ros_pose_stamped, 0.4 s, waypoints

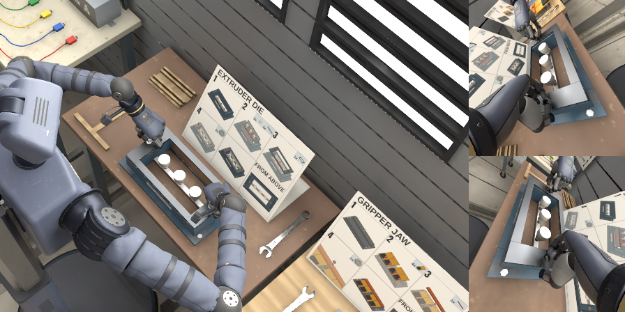R 428 -200 923, -1 -1 -100, 33 94 -1, 5, tips 18 32 106, 18 61 108, 7 43 67, -10 40 59, -21 40 53. L 428 98 922, 0 1 -100, -24 97 1, 4, tips 18 -32 106, 18 -60 107, 7 -44 66, -10 -40 59, -21 -40 53. Base. Camera -144 -776 2677, 37 33 -87, 74 -67 6
right_pose: {position: {x: 0.4275, y: -0.1997, z: 0.9233}, orientation: {x: -0.169, y: -0.986, z: 0.004, w: 0.003}}
right_gripper: {position: 0.0049}
right_thumb: {thumb_x: 0.0177, thumb_y: 0.0321, thumb_z: 0.1062}
right_index: {index_x: 0.0180, index_y: 0.0608, index_z: 0.1076}
right_middle: {middle_x: 0.0066, middle_y: 0.0433, middle_z: 0.0668}
right_ring: {ring_x: -0.0096, ring_y: 0.0403, ring_z: 0.0588}
right_little: {little_x: -0.0213, little_y: 0.0401, little_z: 0.0533}
left_pose: {position: {x: 0.4281, y: 0.0984, z: 0.9220}, orientation: {x: -0.118, y: 0.993, z: 0.004, w: 0.002}}
left_gripper: {position: 0.0044}
left_thumb: {thumb_x: 0.0177, thumb_y: -0.0324, thumb_z: 0.1061}
left_index: {index_x: 0.0182, index_y: -0.0600, index_z: 0.1072}
left_middle: {middle_x: 0.0066, middle_y: -0.0435, middle_z: 0.0660}
left_ring: {ring_x: -0.0099, ring_y: -0.0404, ring_z: 0.0590}
left_little: {little_x: -0.0213, little_y: -0.0399, little_z: 0.0530}
base: {forward: 0.0000, left: 0.0000, turn_left: 0.000}

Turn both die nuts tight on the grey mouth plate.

right_pose: {position: {x: 0.4266, y: -0.2010, z: 0.9229}, orientation: {x: -0.489, y: -0.872, z: 0.002, w: 0.000}}
right_gripper: {position: 0.0000}
right_thumb: {thumb_x: 0.0178, thumb_y: 0.0386, thumb_z: 0.1029}
right_index: {index_x: 0.0193, index_y: 0.0529, index_z: 0.1040}
right_middle: {middle_x: 0.0066, middle_y: 0.0443, middle_z: 0.0631}
right_ring: {ring_x: -0.0105, ring_y: 0.0420, ring_z: 0.0562}
right_little: {little_x: -0.0213, little_y: 0.0409, little_z: 0.0519}
left_pose: {position: {x: 0.4282, y: 0.0958, z: 0.9218}, orientation: {x: 0.224, y: 0.975, z: -0.001, w: -0.001}}
left_gripper: {position: 0.0000}
left_thumb: {thumb_x: 0.0176, thumb_y: -0.0380, thumb_z: 0.1027}
left_index: {index_x: 0.0192, index_y: -0.0528, index_z: 0.1038}
left_middle: {middle_x: 0.0066, middle_y: -0.0446, middle_z: 0.0624}
left_ring: {ring_x: -0.0100, ring_y: -0.0415, ring_z: 0.0564}
left_little: {little_x: -0.0213, little_y: -0.0408, little_z: 0.0515}
base: {forward: -0.0001, left: 0.0000, turn_left: -0.001}
